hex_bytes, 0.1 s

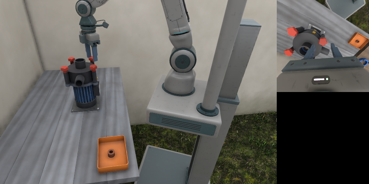R -225 326 858, 0 100 0, 65 0 -76, 54. Base. Camera 1401, 1 52 85, 100 -2 0

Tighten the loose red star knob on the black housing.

86579675980080080081E800800800
